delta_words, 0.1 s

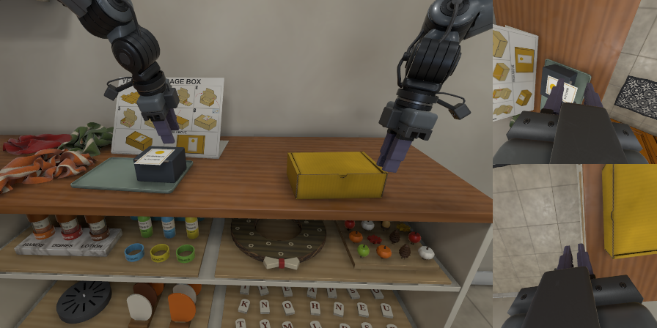R 300 236 517, -17 99 0, -5 -1 100, 14. L -193 204 646, 11 92 37, -5 37 -93, 41. Base. Camera 383, 0 41 91, 100 1 0

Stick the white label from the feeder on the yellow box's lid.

R right 0 L left 54 up 1 away 27 tipaway 5 cw 1 tipleft 2 B500500500
